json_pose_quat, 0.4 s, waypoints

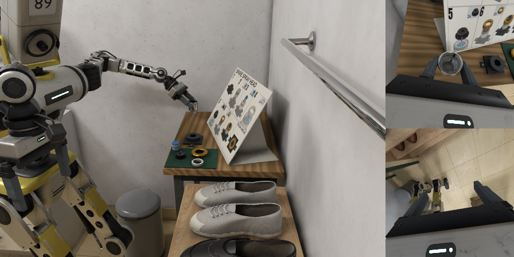R 332 -326 1050, 0 0 -100, 0 -100 0, 110. L 337 591 915, 77 -2 -64, -3 -100 0, 51. Base. Camera 783 -708 1378, -30 87 -39, 95 31 -4
{"right": {"position": [0.332, -0.326, 1.050], "rotation": [0.000, 1.000, 0.000, 0.000], "gripper": 0.110}, "left": {"position": [0.337, 0.591, 0.915], "rotation": [0.005, 0.906, -0.016, 0.422], "gripper": 0.051}, "base": [0.000, 0.000, 0.000]}

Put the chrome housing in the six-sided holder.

{"left": {"position": [0.371, 0.438, 0.906], "rotation": [0.010, 0.907, -0.018, 0.421], "gripper": 0.041}}
